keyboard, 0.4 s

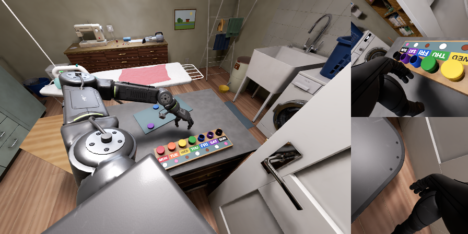R 167 1007 -281, -31 87 -39, 67 49 57, 81, tips 13 -10 103, 18 89 104, 3 90 105, -11 90 102, -24 88 86. L 41 493 394, 0 100 0, -99 0 15, 47, tips 13 -9 104, 20 -69 106, 5 -69 106, -8 -35 54, -18 -32 50. Base. Head 48 47. Camera 1363, 0 73 68, 100 0 0

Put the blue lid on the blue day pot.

L> a56 r1 w74 q13 ring 0 2 1
